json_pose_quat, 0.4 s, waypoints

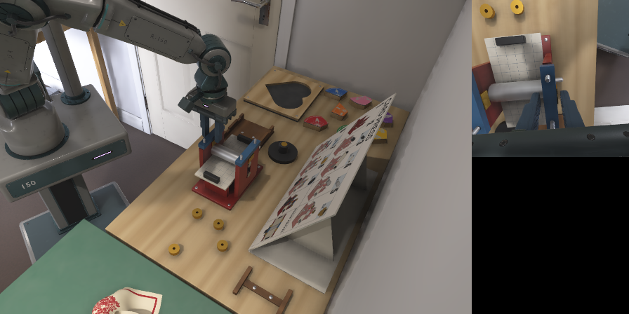R 386 370 142, 0 -1 -100, -92 -39 0, 28. Base. Camera 963 11 753, -56 42 -71, 58 82 3
{"arm": {"position": [0.386, 0.370, 0.142], "rotation": [0.003, 0.835, -0.550, 0.001], "gripper": 0.028}, "base": [0.000, 0.000, 0.000]}

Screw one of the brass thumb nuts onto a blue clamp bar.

{"arm": {"position": [0.387, 0.369, 0.158], "rotation": [0.004, 0.835, -0.550, 0.001]}}
